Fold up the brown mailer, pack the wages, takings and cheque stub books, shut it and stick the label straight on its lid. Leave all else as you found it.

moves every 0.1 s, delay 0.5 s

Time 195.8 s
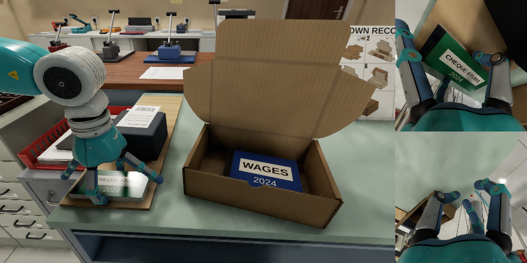C533 R605533306495599516475514404010t500488623i539500623m500512623r403500607e637475231 L458573315500600500506500600059t500535623i593500611m500462623r406500611e390502299 E517533

R501501500 L500496499
R504505501 L500490499i496500503r505500503
R507508502 L500479500i495500503r505500503
R507509502 L500467500i497500502
R506509503 L500456500i500500499
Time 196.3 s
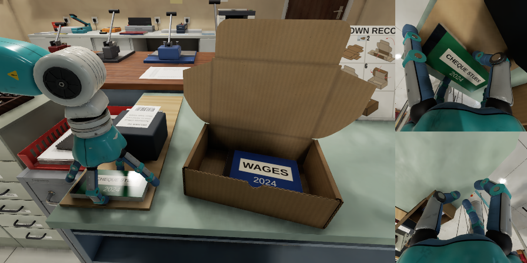C533 R605533306495599516475514404010t500488623i539500623m500512623r403500607e637475231 L458573315500600500506500600059t500535623i585500617m500463623r416500618e390502299 E517533

R506508504 L500447501i500500499
R506508504 L508449506500502500500i499500500
R505508504 L521459514500506500500i496500502e520481518
R505509506 L536474518499508500500i495500503
R505508507 L548490515499507500500
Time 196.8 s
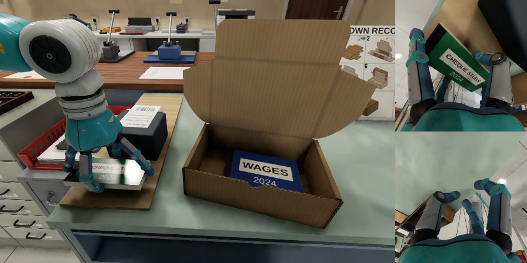C533 R608537307495599515475514404010t500488623i539500623m500512623r403500607e636477231 L458560315500600500506500600059t500535623i581500620m500463623r421500621e388495301 E517533

R503507507 L554500508500506500500
R503507507 L556503504501505500500
R503507507 L556504500501505500500i499500500
R502506508 L556505497501504500500
R501506509 L556505496500504499500
